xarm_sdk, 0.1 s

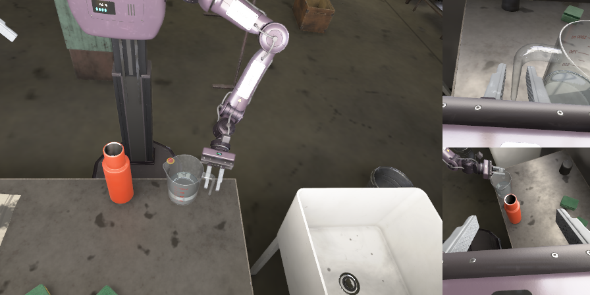R 495 -184 541, 17 72 -68, 97 -24 -1, 110. L 523 308 87, 90 -23 -37, -23 -97 3, 28. Camera 1054 153 944, -62 18 -76, 10 98 15
right.set_servo_cartesian([495.1, -183.6, 541.3, -179.0, -47.3, 75.3])
right.set_gripper_position(850)
left.set_servo_cartesian([522.9, 308.1, 87.2, 175.0, -68.0, -8.7])
left.set_gripper_position(216)

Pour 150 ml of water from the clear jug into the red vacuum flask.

right.set_servo_cartesian([495.3, -183.3, 541.2, -179.1, -47.3, 75.3])
left.set_servo_cartesian([522.7, 308.3, 86.9, 175.1, -67.9, -8.8])
